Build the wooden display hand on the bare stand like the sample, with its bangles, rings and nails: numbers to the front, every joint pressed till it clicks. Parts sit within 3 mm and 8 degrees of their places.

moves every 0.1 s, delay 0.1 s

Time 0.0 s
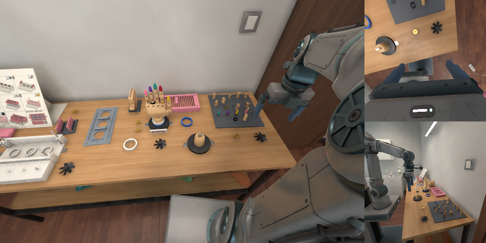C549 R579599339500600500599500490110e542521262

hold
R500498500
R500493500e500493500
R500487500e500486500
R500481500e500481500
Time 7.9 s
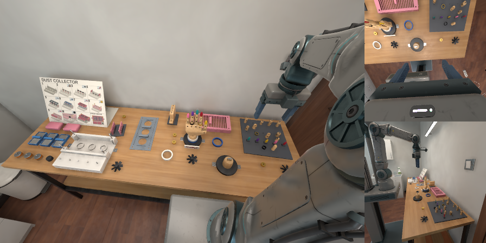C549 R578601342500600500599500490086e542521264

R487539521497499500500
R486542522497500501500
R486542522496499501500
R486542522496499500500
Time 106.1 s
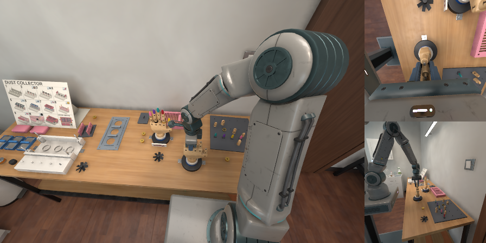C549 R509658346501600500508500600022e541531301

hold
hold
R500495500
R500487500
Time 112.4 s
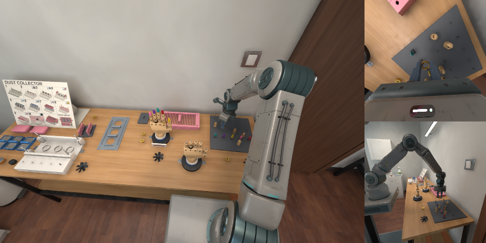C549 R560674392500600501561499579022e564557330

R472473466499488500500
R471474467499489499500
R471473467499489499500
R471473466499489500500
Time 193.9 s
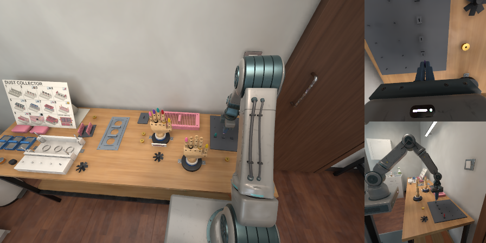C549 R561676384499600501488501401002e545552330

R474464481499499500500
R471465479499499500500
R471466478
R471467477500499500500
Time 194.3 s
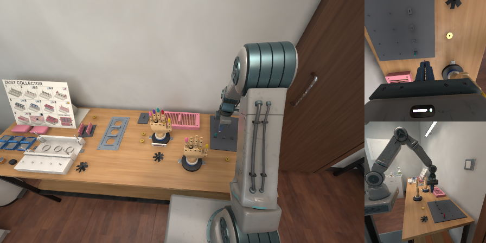C549 R550660376499600501490500401002e539540317

R470468478500498500500
R469468478
R470467478499499500500
R471467478499499500500
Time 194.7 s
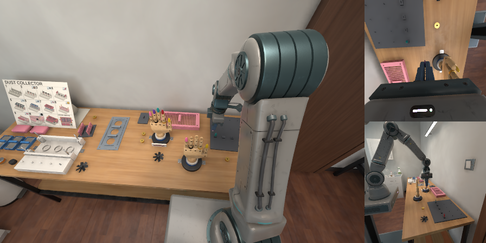C549 R536646366500600501491501400002e534531301

R470468478
R470468477500499500500
R470468477500498500500
R468471476
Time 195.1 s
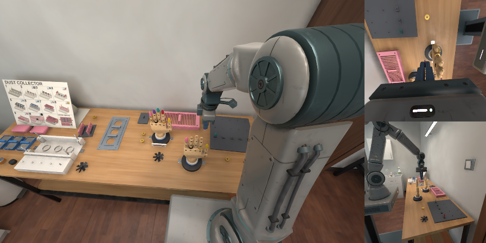C549 R523631356500600501493501400002e533525285

R467478476499499500500
R473495480499499500500
R480511485
R489517493500499501500
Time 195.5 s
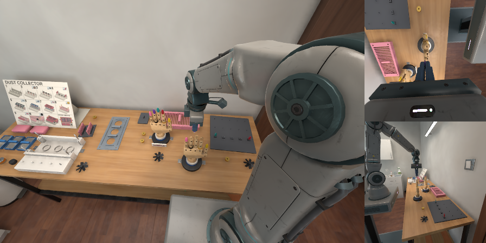C549 R511625347500600500495500400002e534522274

R496515498
R500508499
hold
R500500500
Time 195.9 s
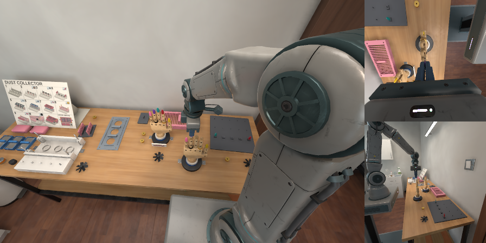C549 R509631345500600500496500400002e533523276

hold
hold
hold
R500507500
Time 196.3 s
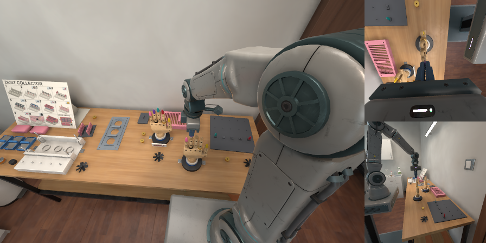C549 R509631345499600500496500400002e533523276

R501513500
R501513500
R500510500
hold
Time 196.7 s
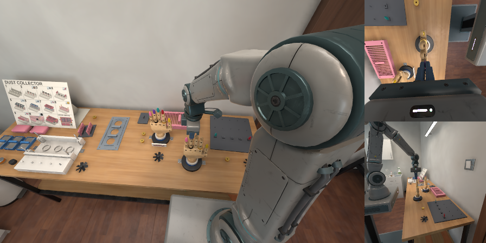C549 R509635345499600500496500400002e532523278

hold
R500500500
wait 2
R500502500
R500505500
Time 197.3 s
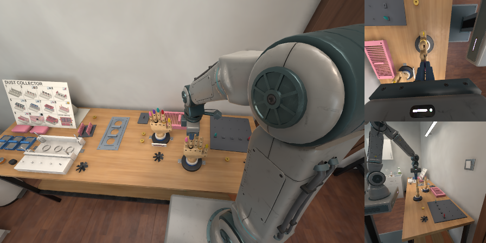C549 R509636345500600500496500400002e531523279

R500506500
R500508500
hold
hold
R500503500
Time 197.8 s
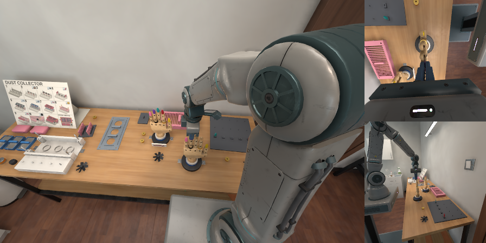C548 R509637346499600501496501400002e531524280

R500500500
R500499500
hold
hold
R500499500500500500516
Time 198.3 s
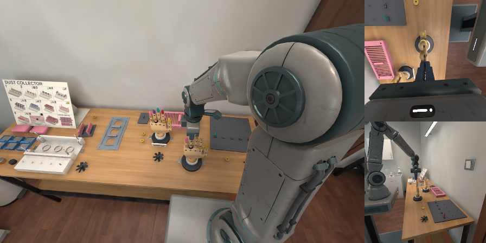C549 R509637345500600500496500400002e531523279

hold
hold
hold
R500495500
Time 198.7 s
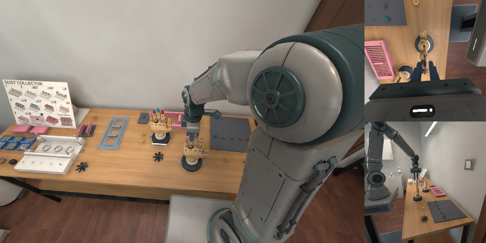C549 R509637345500600500496500400018e531523279

R500486500
R509482504
R525487510
R539498515
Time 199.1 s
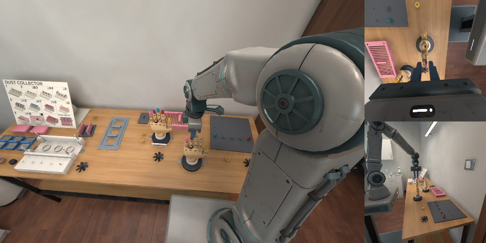C549 R512631347500600500496500400018e533523277

R545511517
R546519518500501500500
R546523518
R546524518500501499500
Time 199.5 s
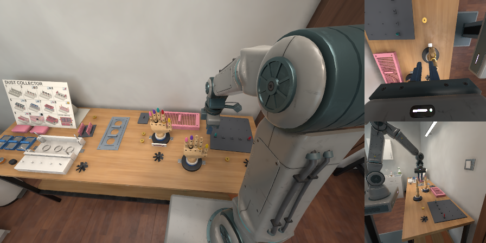C549 R531636354499600500495500400018e535524282

R546525517500502499500
R545525518
R545525518501501500500
R546524517501501500500
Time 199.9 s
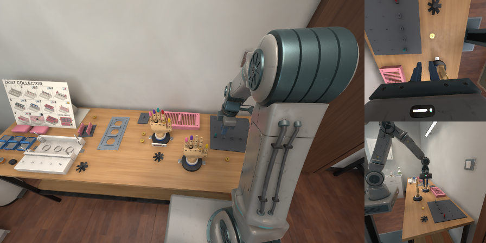C549 R551647362500600500493500400018e537528296

R546524517500501500500
R545524518500501500500
R545525518
R545525517501502500500
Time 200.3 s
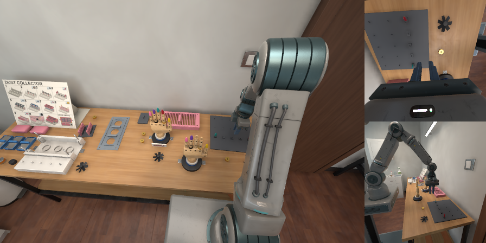C549 R571658370499600500491500400018e545536311

R545525517
R544526517500501499500
R543528517500501499500
R538529515
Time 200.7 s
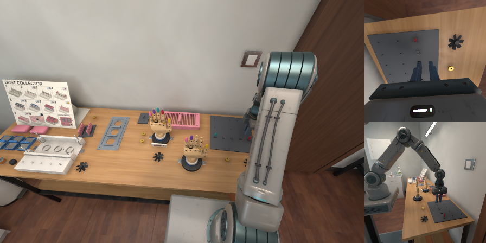C549 R590669377500600500489500401018e556547323

R530528512501501500500
R520523508e519521511
R511518504500501499500e513515507
R505512502e506508505
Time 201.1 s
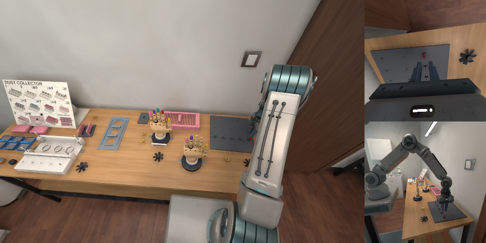C549 R602680382499600500488500401018e566558331

R501505501e501503503
hold
hold
hold
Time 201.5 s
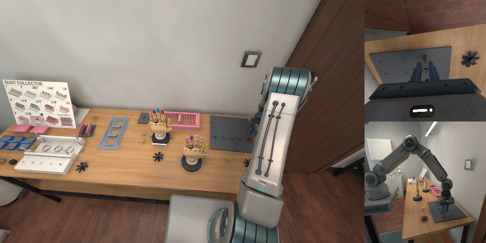C549 R603683382500600500488500401018e567561332

hold
R500507500
R500513500
R500513500
R500510500
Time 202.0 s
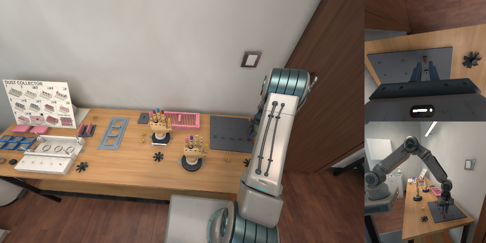C549 R603686382500600500488500401018e568563333

R500507499
R500505499
hold
hold
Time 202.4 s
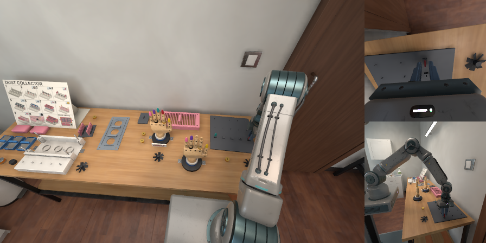C549 R603689382500600500488500401018e569565334

hold
R500500500500500500482
hold
hold
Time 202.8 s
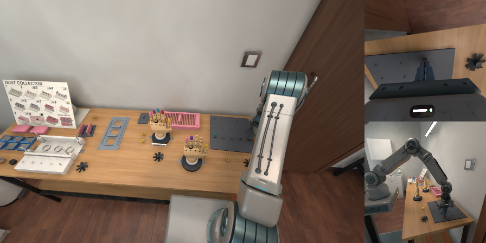C549 R603689382500600500488500401003e569565334

hold
R500498500
R500494500
R500490500
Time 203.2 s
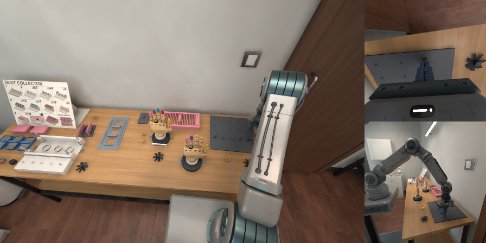C549 R603689382500600500488500401002e569565334

R500489500
R500492500
R500496500
hold
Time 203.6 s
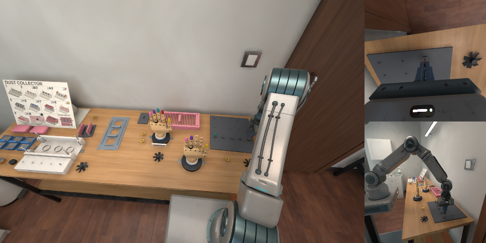C549 R603685382500600500488500401002e568562333

hold
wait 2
R497491499
R493481497
R484472493
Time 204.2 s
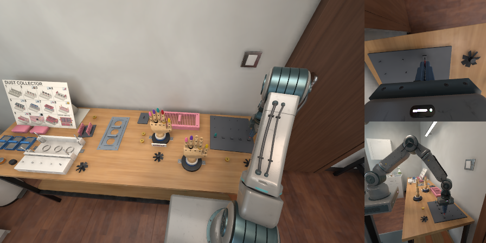C549 R602682381500600500488500401002e567561332

R474468488500499501500
R466466485
R461467482500499500500
R459470481
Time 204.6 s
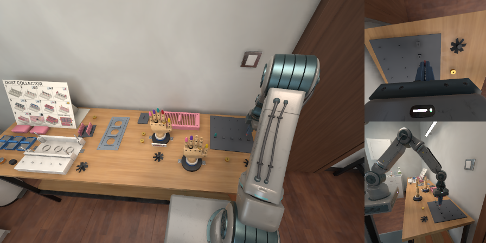C549 R590668376500600501489501401002e559549324

R458471480499499500500
R457472480
R456472481499499500500
R456472481
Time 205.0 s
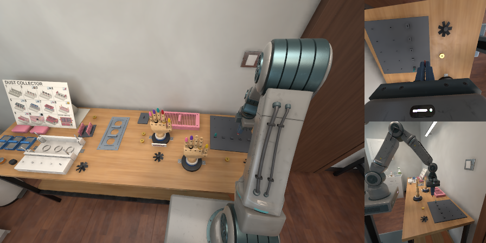C549 R571656368500600501490501401002e547537311

R457473480500498500500
R457473480
R457472480
R457472481499499501500
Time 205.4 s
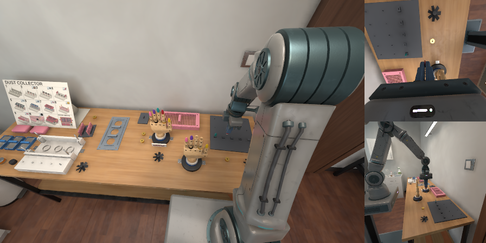C549 R552643359501600501492501400002e539528295

R457473480
R457474480499499500500
R457476480500499500500
R460483483500499500500
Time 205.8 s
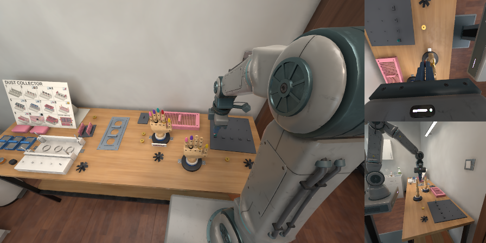C549 R533632350500600500493500400002e537523280

R467491486
R478501490499499501500
R488507495
R495506498
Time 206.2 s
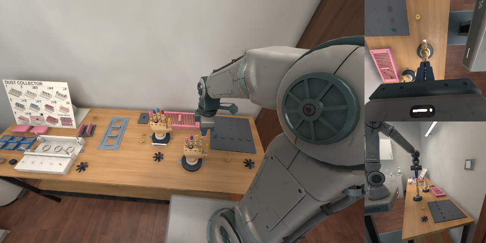C549 R521629344500600500495500400002e537522273

hold
hold
hold
hold
R501508500
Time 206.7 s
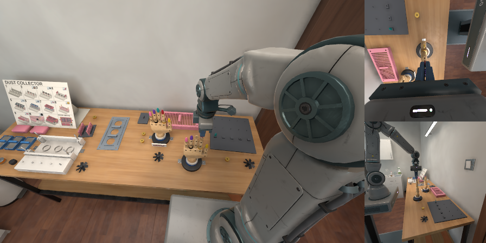C549 R520630344500600500495500400002e536522273

R501514500
R500514501
R500510500
hold
